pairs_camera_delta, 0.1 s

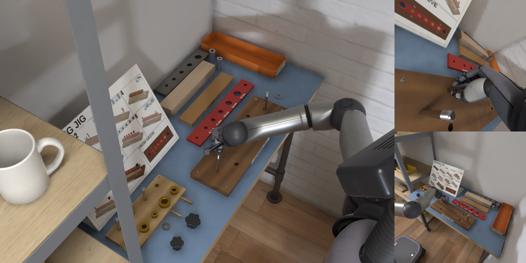R 67 57 1379, 0 67 74, -29 -71 64, 5, tips 13 30 104, 20 47 105, 5 48 105, -8 36 48. Base. Camera 1113, 0 -67 -74

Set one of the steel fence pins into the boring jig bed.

position x=-1 y=+7 z=+7 grip=-5 thumb thumb_x=+0 thumb_y=+6 thumb_z=-1 index index_x=-1 index_y=-3 index_z=-1 middle middle_x=+0 middle_y=-3 middle_z=-1 ring ring_x=+0 ring_y=+0 ring_z=+0 | base forward=+0 left=+0 turn_left=+0.0
